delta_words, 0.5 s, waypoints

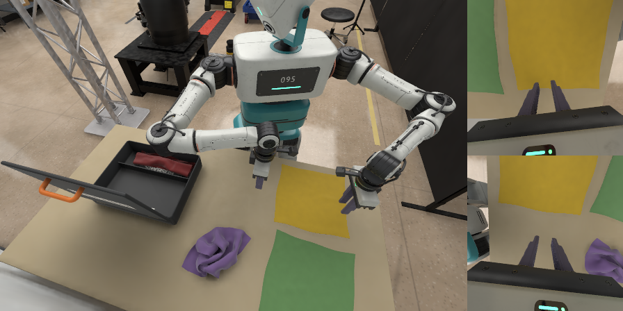R 86 691 406, -1 100 1, -25 1 -97, 33. L 387 721 316, 0 100 0, 13 0 99, 31. Base. Camera 780, -2 79 61, 100 2 0

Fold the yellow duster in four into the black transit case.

R right 89 down 40 near 1 tipaway 0 close 3 L right 11 down 18 away 28 cw 5 B500500500
